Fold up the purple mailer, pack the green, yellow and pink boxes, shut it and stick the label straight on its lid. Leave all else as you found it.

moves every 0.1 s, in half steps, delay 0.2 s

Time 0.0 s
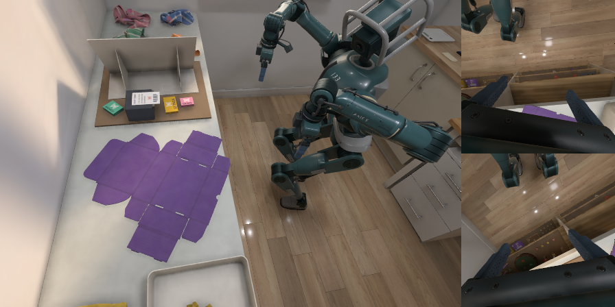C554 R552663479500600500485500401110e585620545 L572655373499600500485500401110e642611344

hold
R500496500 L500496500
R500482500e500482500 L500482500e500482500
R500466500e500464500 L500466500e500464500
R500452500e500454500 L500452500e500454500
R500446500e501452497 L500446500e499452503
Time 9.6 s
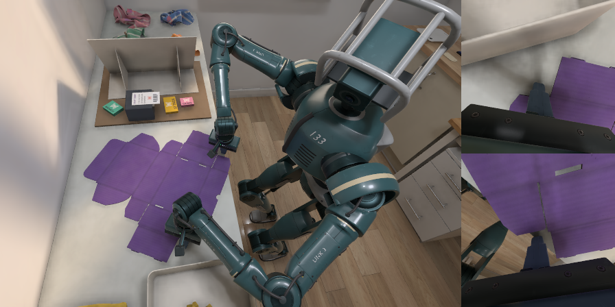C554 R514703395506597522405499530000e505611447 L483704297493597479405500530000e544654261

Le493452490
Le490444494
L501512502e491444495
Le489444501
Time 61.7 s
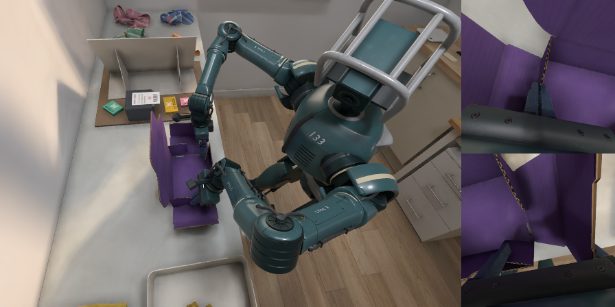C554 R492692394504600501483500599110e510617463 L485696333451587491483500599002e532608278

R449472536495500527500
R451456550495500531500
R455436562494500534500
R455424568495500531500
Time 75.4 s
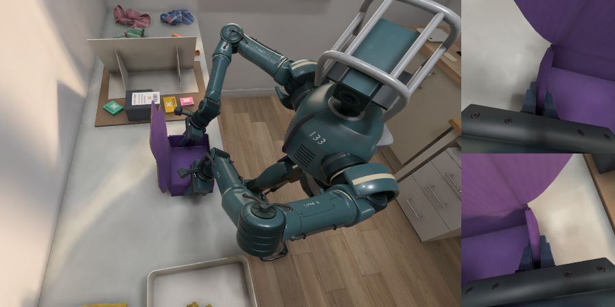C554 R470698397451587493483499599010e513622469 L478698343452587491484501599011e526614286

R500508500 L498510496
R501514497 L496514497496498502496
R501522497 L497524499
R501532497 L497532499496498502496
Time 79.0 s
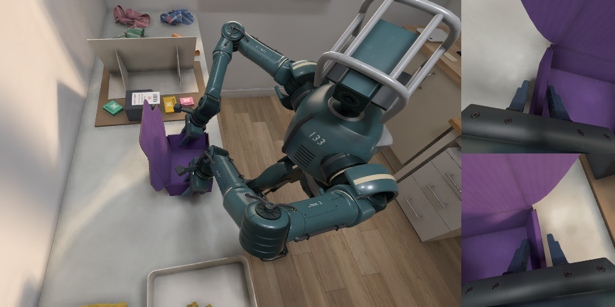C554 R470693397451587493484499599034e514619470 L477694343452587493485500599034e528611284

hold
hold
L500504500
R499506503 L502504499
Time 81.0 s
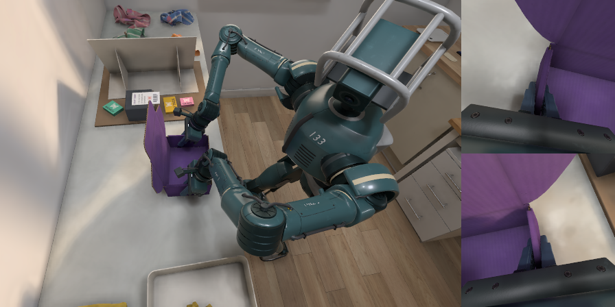C554 R469697397449586495486498599011e512622467 L475698343450586492487502599011e526614286

R499518503 L501520497495498498497
R501526502504500498500 L501528497
R501536502 L501538497
R501544502504500498497 L501546497
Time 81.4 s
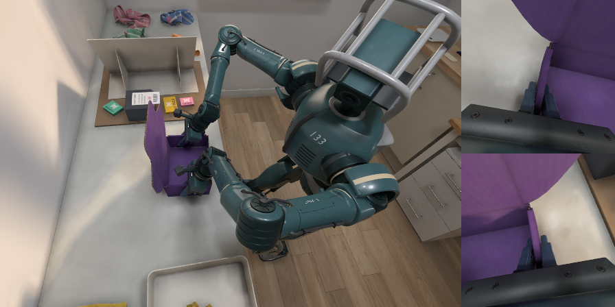C554 R468698397449586499486493599012e511622466 L476698342451586487487507599012e525614288

R499552503 L501554497
R499550503 L499554498
hold
hold
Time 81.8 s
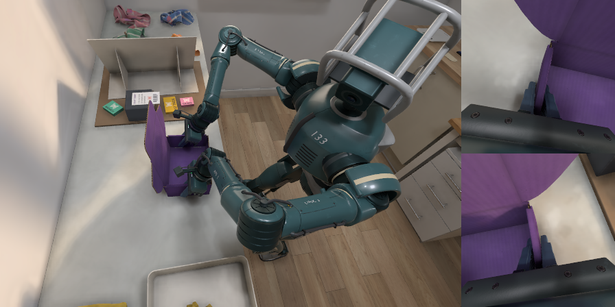C554 R469699397450587499486493599012e511622466 L476699342452587488487506599012e525615288

R494506501499500498500 L494506501499500498500
R491506500500500500500
R489504501502500508496 L488504499497500508496
R498504501504500509509 L497504499495500509509
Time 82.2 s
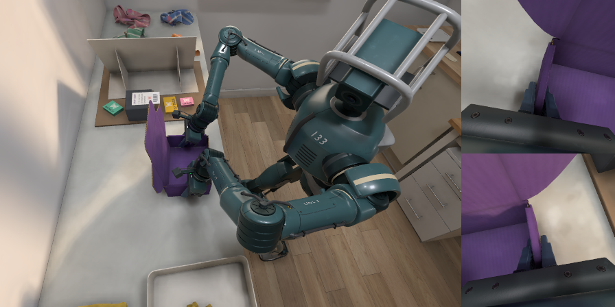C554 R469700397453588499486494599012e511622466 L476700342456589489487506599012e525615287

R498508501504500505490
hold
R498508501503500505509 L499508498495498503500
hold
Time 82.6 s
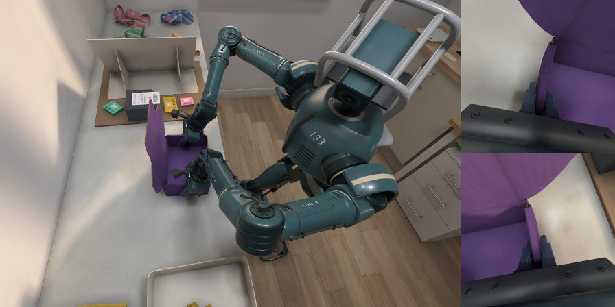C554 R468699397454589498486495599011e511622466 L475699342456589491487504599011e526615286

hold
R498508501504500505503 L497508499497498504503
hold
hold
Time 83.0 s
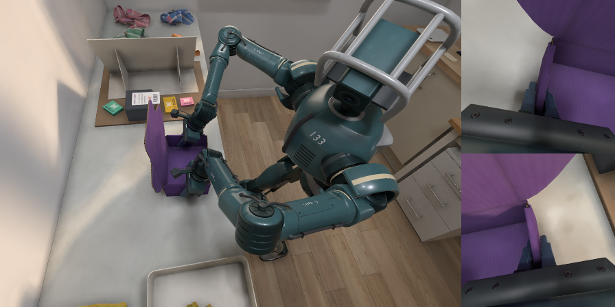C554 R468699397454589497486496599011e511622466 L475699342456589490487505599011e526615287

R503514501 L500514500
R502520499 L500520500
R503528501 L500528500
R501536502 L500536500
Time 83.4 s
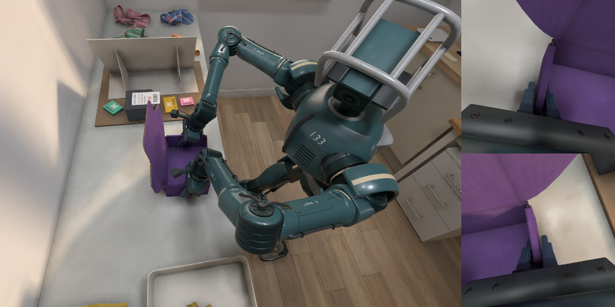C554 R468699397453588498486495599014e511622466 L475699342456589490487505599014e525615287

R501536502 L500536500
R501534502
hold
hold
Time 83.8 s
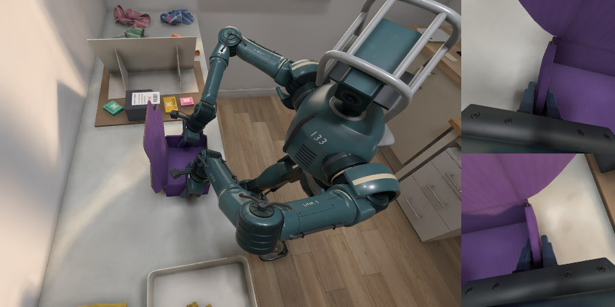C554 R468700397455589497485495599014e511623466 L475700342457590490487505599014e525616287

R495522503507504514497 L493520495489502514497
R492512502511506519496 L488512493483502519496
R492506502 L488506493485502519500
R492504502509506514509 L488502494
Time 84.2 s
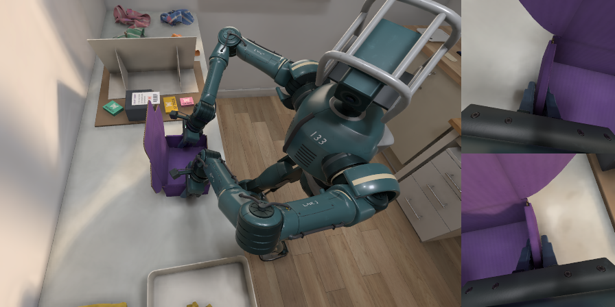C554 R468700397456590498485495599014e510623465 L476701342458590491487505599014e525616287

R491506500508504512497
L489506496493498512509
R493510499
Re489498483 L494510496495498507500
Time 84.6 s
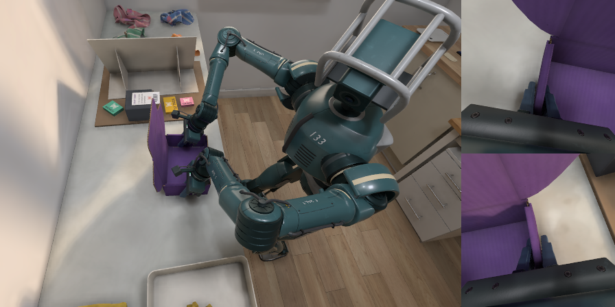C554 R468699397451587500486492599013e510623465 L475699342454588487489509599013e525615288

R493510499506504508509
L494512496
R494514501 L494516496
R494518501 L494518496
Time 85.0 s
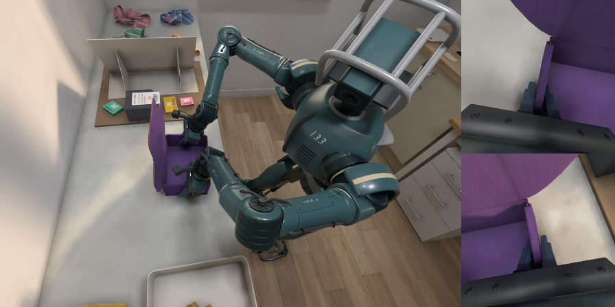C554 R468699397451587500486492599013e510622465 L475699342452587487489509599014e525614288

R494526501 L494526496
R494534501 L494534496
R496542500 L496542495
R496546502 L496548497
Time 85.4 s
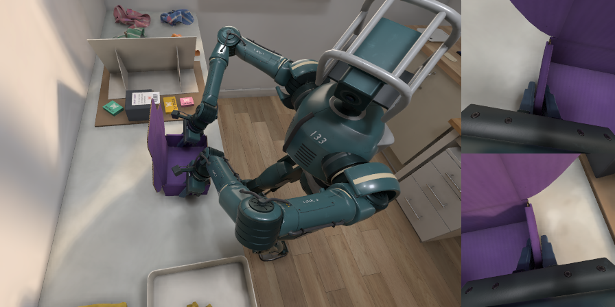C554 R468699397451587500486492599013e510622464 L475699342453587487489509599014e525615288

R499544503 L498546496
R499544503
hold
hold
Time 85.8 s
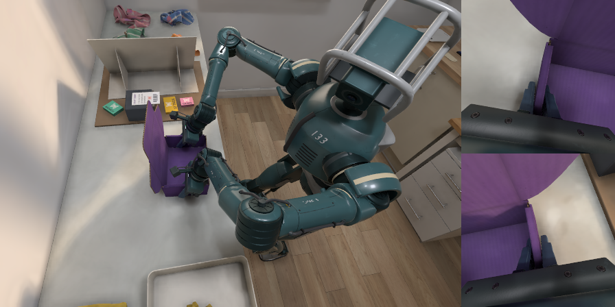C554 R467700397453588500486492599013e510623464 L474700342455588487489509599013e525616288

hold
hold
hold
hold
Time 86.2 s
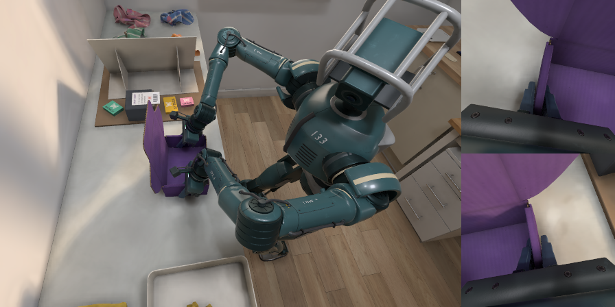C554 R467700397453588500486492599013e510623464 L474700342455588487489509599013e525616288

R499542507 L499542489
R499540512 L499540485
R498540514
R499540512 L498540487
R499540503 L498540496
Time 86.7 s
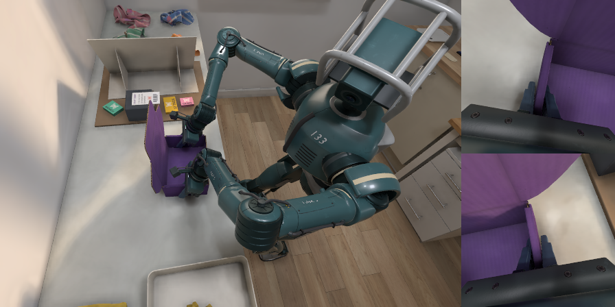C554 R467700397453588501487492599013e510623464 L474700342455589487489508599014e525616288

R501540493 L498540505
R500540491 L496540506
R501540493
R499538503 L497540495
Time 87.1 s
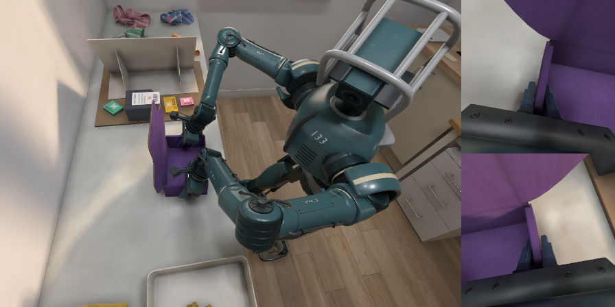C554 R467700397453588500486492599013e510623464 L474700342455589487489509599014e525616288

R499538512 L498540487
R498538514 L499540485
R497538512
R499540503 L497540495
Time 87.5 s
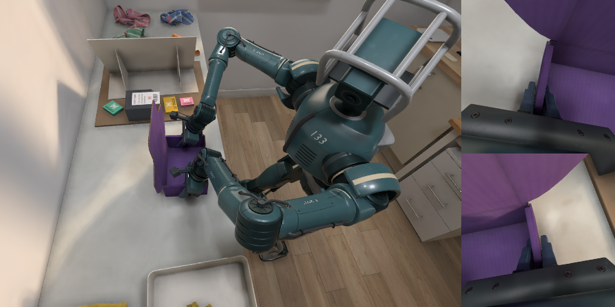C554 R467700397453588501487492599013e510623464 L474700342456589487489509599013e525616288

R499540494e486514480 L495540504
R500540491e485514478 L496540506
Re487520482
R498540496 L496540502
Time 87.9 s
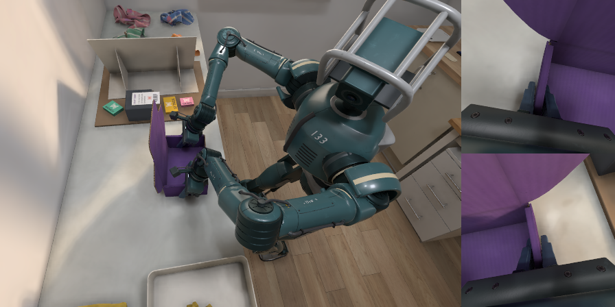C554 R467700397453588501487492599013e509623464 L474700342456589487489509599013e525616288

R498540501 L496540497
R499538503 L498540496
hold
hold
R498540501506504513521 L498540496494498514520
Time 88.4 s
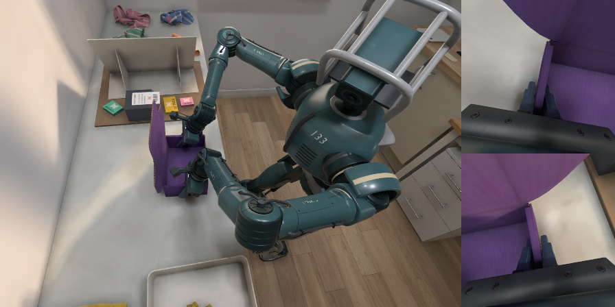C554 R467700397453588501487492599013e510622464 L474700342456589487489509599013e525616288

hold
R498538501504504513500
hold
hold
hold
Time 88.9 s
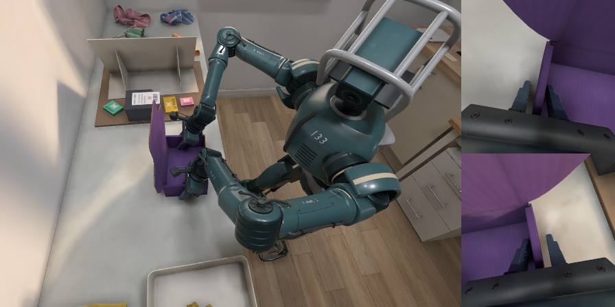C554 R467700397453588501486491599034e509622464 L474700342455589487489509599033e525616288

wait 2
R497530499502504513500 L496530497495498513500
R496512495497504512500 L493512499500500513500
R495488494493506512500 L488490499505500515500e505490493
R495464494491506513500 L484466499508498516500
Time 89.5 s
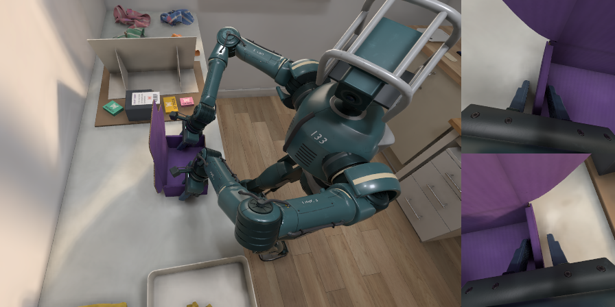C554 R467700397454589500486492599034e510622464 L474700342456589487489509599033e525616288

R496458497492504511500 L484460499508498512500
R500474500 L493474503
hold
R499504498499500503500
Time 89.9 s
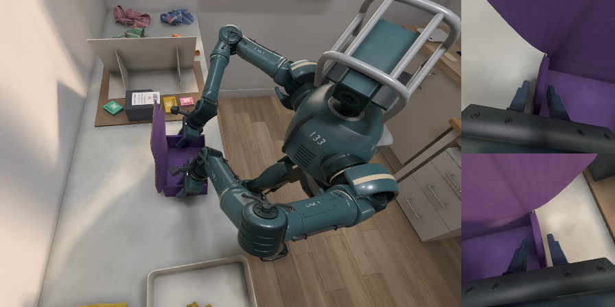C554 R467695396450587497488497599034e512622467 L472695342451587492489503599033e527613285

hold
R500502500
R498492501500500500540e501488497 L500492500
R499472498500500500540 L498474501
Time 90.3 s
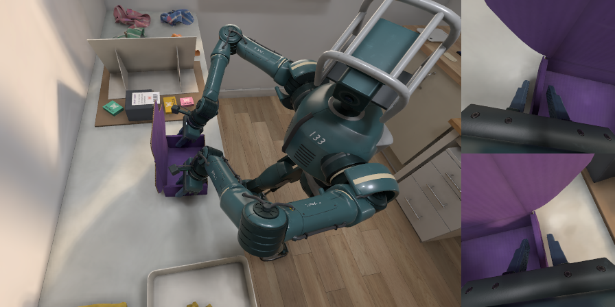C554 R467694396449586496489498599034e512621467 L472693342450586492489503599033e527612285

R500446496500500500540 L496446502
R501418497500500500540 L499420503
R502404519504492498500 L506422488506484495500e522456485
R509408556508480494500 L517452463520456486500
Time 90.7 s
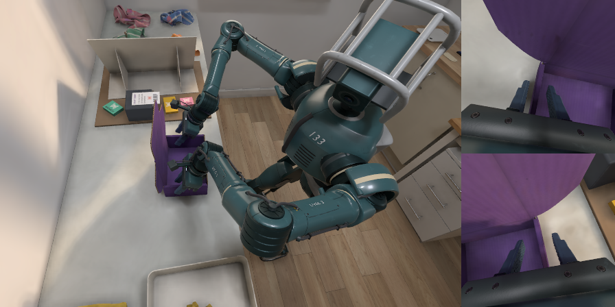C554 R467685396449586496489498599056e513618468 L472685342450586492488502599033e528609284

R512414583511472490500 L523480447529434477500
R511414590512468488500 L526490443533428473500
R510414593513466489500 L526488443533426473500
R511416592513466489500e562498545 L526486443533428475500e527506451
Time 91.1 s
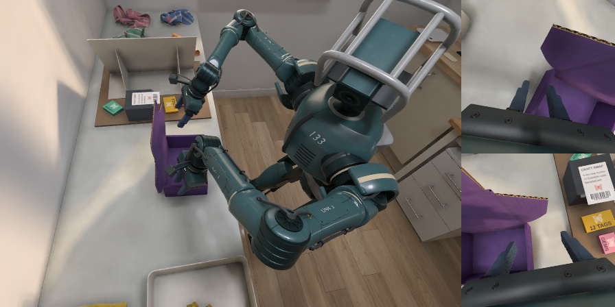C554 R468665408454588494474493596083e523612478 L475676334463592491455491589033e533604279

R512414594514468489500 L525486446533428475500e532504451
R513416591514468489500 L523486447532428474500
R511414592513468489500 L523486447532426474500
R511416592513468489500 L522484449532428474500
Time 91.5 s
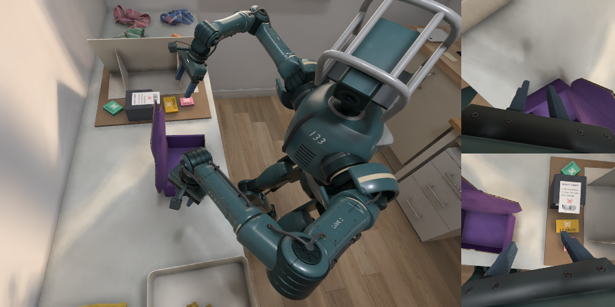C554 R470647427462592492451487586083e536612489 L481672323482598501415484550033e539606268

R510414595511474490500 L525482441529434477500e548512448
R510414593508486494500 L527478427524448482500e558508445
R506432573 L523482438516466488500
R504466536502500499500 L511490468
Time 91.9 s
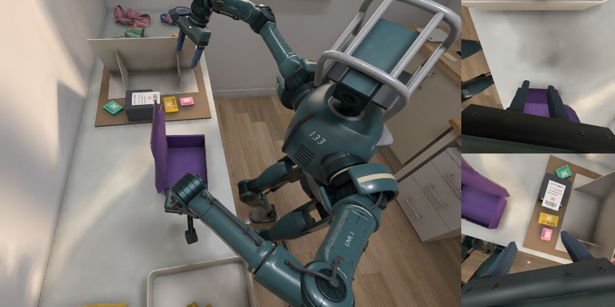C554 R472628447470595492433485573083e542612492 L486669310495598519400495499033e548609257

R499494512
hold
hold
L500502500500500500500
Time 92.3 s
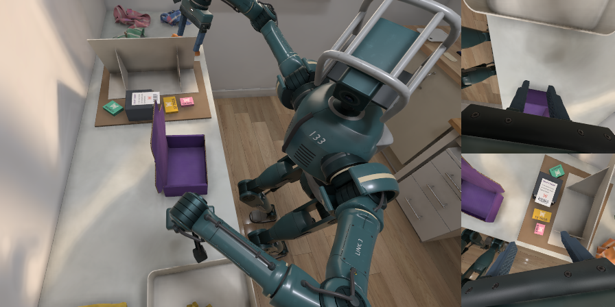C554 R473622454470595492432485572083e543610492 L489667304496597523401499489033e554610251

hold
R497500499
hold
R499500498
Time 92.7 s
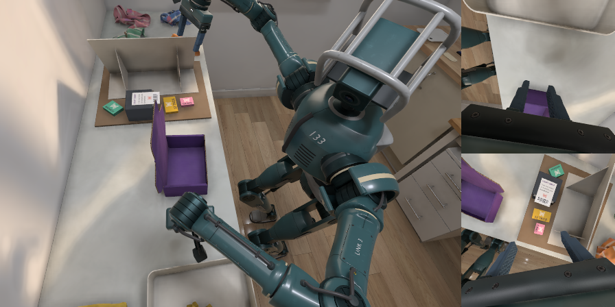C554 R473622454470595493432485572083e543610492 L489667304496597523401499489033e554610251

L500500500
hold
R500500500
B499498506
B498495516
B496492528
B495489539
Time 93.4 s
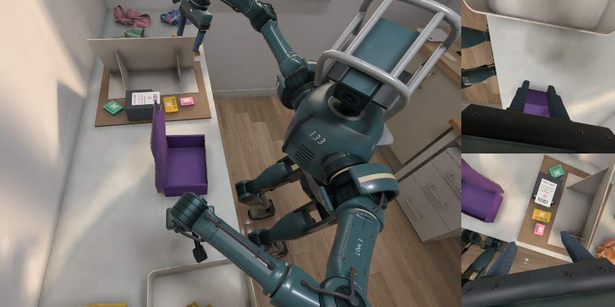C554 R473622453470595493432484572083e542610492 L489667304496597523401499489033e555610251

B494486549
B493482558
B492480565
B491479572
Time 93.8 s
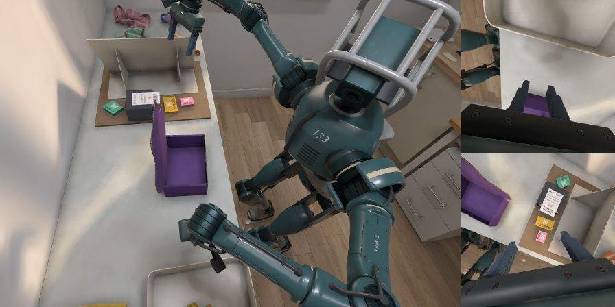C554 R467621446471595490426484566083e530610490 L496667298494597523402499480033e569610252

B491477578
B491476579
B491476579
B490476580
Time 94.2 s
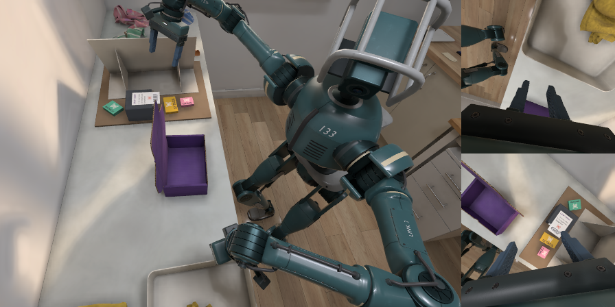C554 R455621424474595484413485547083e509610482 L517667287489597521409499458033e596610258

B491477577
B491478574
B492480568
B493482560
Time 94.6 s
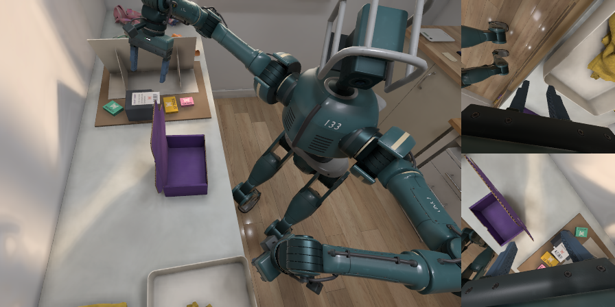C554 R448622400479595478405485526083e487610469 L541667282484597518422499438033e624610271

B494485551
B495488542
B496491531
B497494520
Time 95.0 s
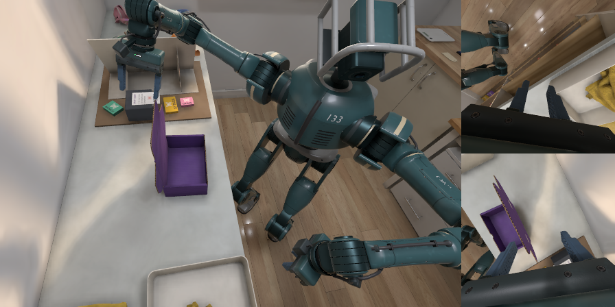C554 R447622382483595475402485510083e473610456 L557667281481597515433499426033e643610285

hold
hold
hold
hold
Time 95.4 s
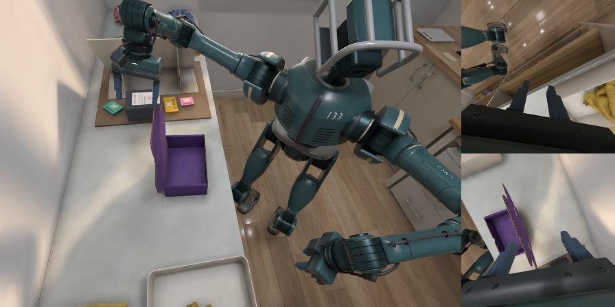C554 R447622373485595473401485501083e468610450 L566667281480597513439499421033e650610292

hold
R464530522507486501500
R426558545512474501500
R407576556515468499500
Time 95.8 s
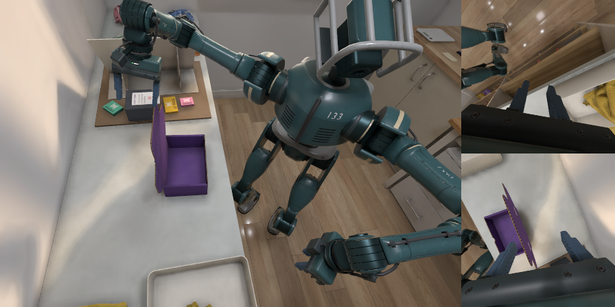C554 R447622373485595473401484502083e468610450 L566667281481597513439499421033e649610291

R409572555516468501500
R411570554517468503500
R411570554514468502500
R413570558514466502500
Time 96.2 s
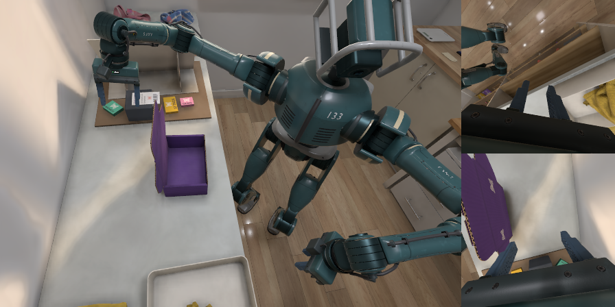C554 R427637385490598482404485476083e468616453 L566667281480597513439499421033e649610291

R415568563517466503500e498504492
R424564577517468503500
R433558590514468502500
R446554604514468502500
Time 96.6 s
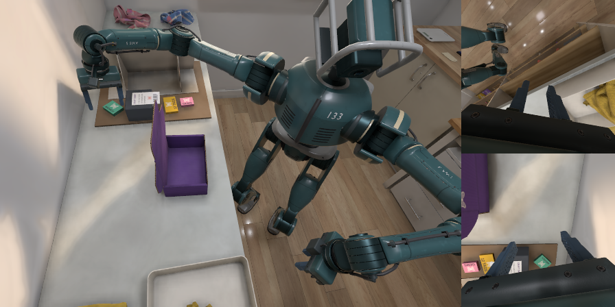C554 R409652397492599491413488452083e467619452 L566667281480597513439499421033e649610291

R456546610515468504500
R462542614517468503500
R465544615516468501500
R465554610514472502500
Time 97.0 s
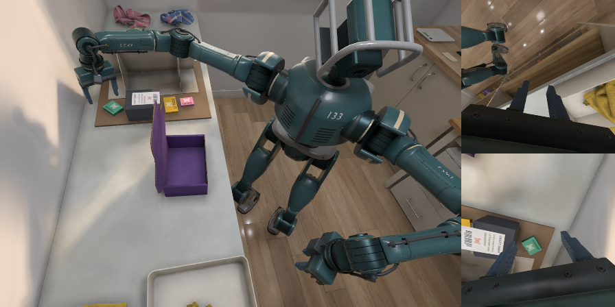C554 R397662419492600499427493432083e467622454 L566667281480597513439499421033e649610291

R468566598510478502500
R478588564507486501500
R489600532
R495570509
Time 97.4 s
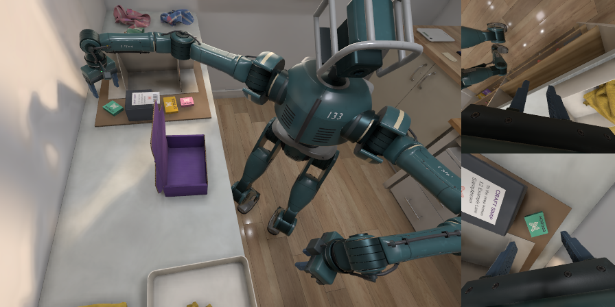C554 R391673439491599506440499420083e468625457 L566667281480597513439499421033e649610291

R499524503
hold
hold
hold
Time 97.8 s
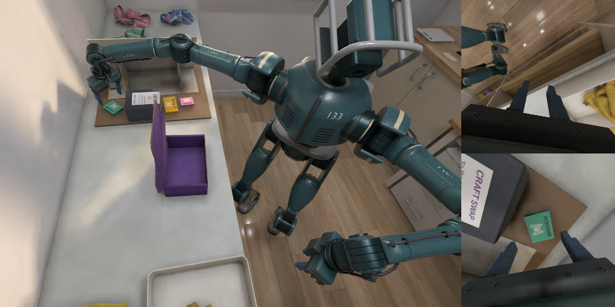C554 R389687443490599507442500419083e467629457 L566667281480597513439499421033e649610291

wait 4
R497526495500498500500
R494552492500496500500
R495564494500496500500
R496558497
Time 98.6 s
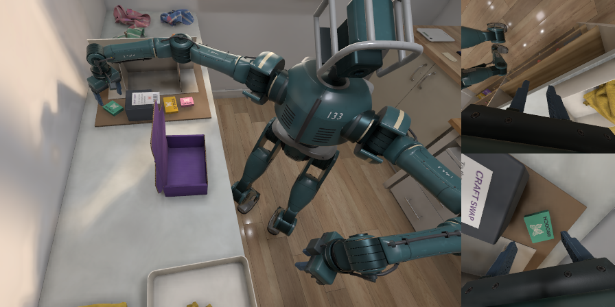C554 R389687443490599507442500419083e467629456 L566667281480597513439499421033e649610291

R500536500
hold
R500500500
hold
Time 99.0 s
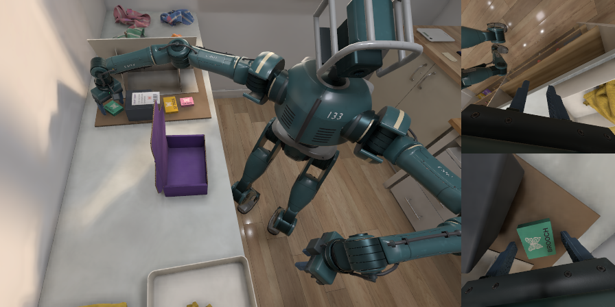C554 R388700442491599507444500417083e466632453 L566667281481597513439499421033e649610291

R500500500500500500465
hold
hold
hold
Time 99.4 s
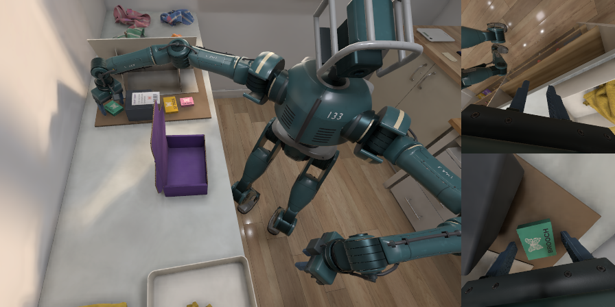C554 R388701442490599507444500417079e466632453 L566667281481597513439499421033e649610291

hold
hold
hold
R500500500500500500492
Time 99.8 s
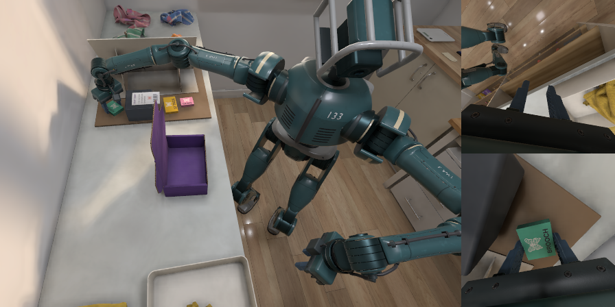C554 R388701442490599507444500417054e466632453 L566667281480597513439499421033e649610291

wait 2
R500490500
R500442500
R501392497
R510366484e509464518 Le500502500
R525370468
